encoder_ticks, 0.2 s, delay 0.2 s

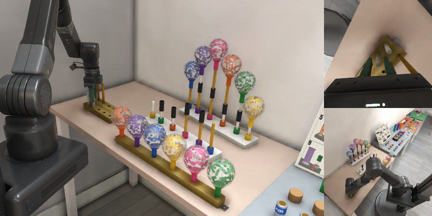R joints -22 52 87 0 41 92, 552 131 72, 0 0 -100, 94 34 0, 32. Torso joints 458. Base. Camera -518 -669 661, 83 35 -43, 41 -91 4
1795,2640,3042,2049,2512,3095,32,458,0,0,2048

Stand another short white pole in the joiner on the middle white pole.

1795,2641,3040,2049,2513,3096,0,458,0,0,2048
